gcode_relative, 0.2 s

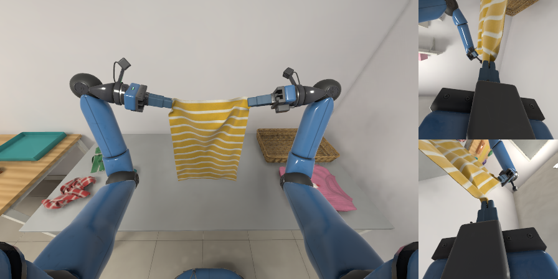R 555 -144 1423, 8 98 -20, -73 19 66, 2. L 551 139 1424, 18 -93 -31, 98 19 0, 2. Base. Head 0 42. Camera 114 0 1650, 74 0 -67, 0 -100 0

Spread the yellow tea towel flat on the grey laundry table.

T1 G91 G1 X0.0 Y0.0 Z0.0 A0.0 B0.0 C0.0 S0.4
T2 G91 G1 X0.0 Y0.0 Z0.0 A0.0 B0.0 C0.0 S0.0
